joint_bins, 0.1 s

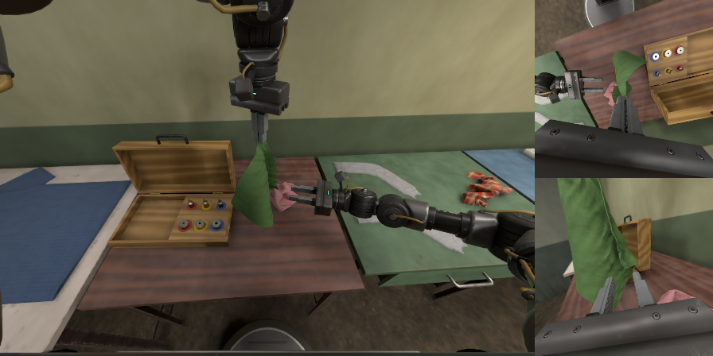R joints 60 51 -91 109 4 16 -118, 518 -88 176, 26 96 -8, 96 -26 0, 32. L joints 137 -3 -115 82 -70 51 147, 501 16 403, 0 0 -100, 45 89 0, 2. Torso joints 754. Base. Head 0 45. Camera 132 0 632, 71 0 -71, 0 -100 0

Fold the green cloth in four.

128 128 128 128 128 128 128 74 128 128 128 128 128 128 128 0 128 128 128 128 128 128
